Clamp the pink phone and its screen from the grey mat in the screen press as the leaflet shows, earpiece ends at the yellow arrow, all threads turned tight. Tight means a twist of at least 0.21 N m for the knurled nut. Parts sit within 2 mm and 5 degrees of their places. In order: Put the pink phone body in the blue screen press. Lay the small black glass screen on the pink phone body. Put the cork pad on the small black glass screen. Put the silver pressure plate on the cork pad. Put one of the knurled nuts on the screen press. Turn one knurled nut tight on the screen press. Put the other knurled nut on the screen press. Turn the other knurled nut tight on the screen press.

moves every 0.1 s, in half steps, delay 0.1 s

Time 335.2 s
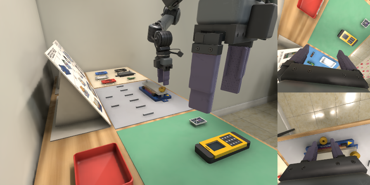C520 R527568458500600500537500407044e549482535 L528524307494600500572504569094e594483371

R499536502
R499528502
R499520502
R500510500
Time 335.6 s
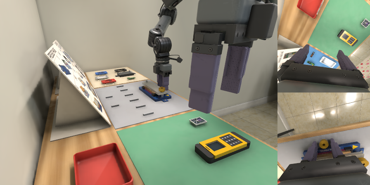C520 R527574458500600500537500407044e544482535 L528524307494600500572504569094e594483371

R501504498
hold
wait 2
R500500500500500500460
R500500500500500500460
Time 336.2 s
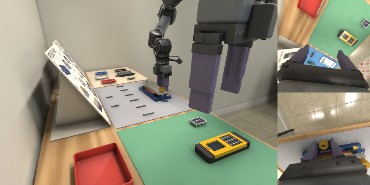C520 R527575458500600500537500407044e544482535 L528524307494600500572504569094e594483371

R500500500500500500460
R500500500500500500460
R500500500500500500471
hold
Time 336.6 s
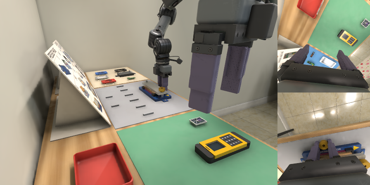C520 R527575458500600500537500407028e544482535 L528524307494600500572504569094e594483371

R500494500
R500484500
R500464500
R500442500
R491434503500494500500e551510486
